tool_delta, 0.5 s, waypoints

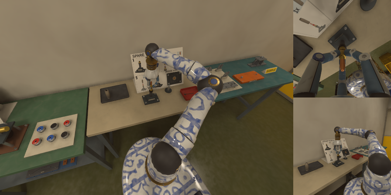R 30 534 559, 1 100 -1, 58 -1 -81, 12, tips 0 -14 146, 13 7 147, -12 7 146. Base. Camera 679, 0 76 65, 100 0 0

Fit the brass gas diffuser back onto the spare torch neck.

R499500500500500601488t500510495i484491491m511492494 B500500500
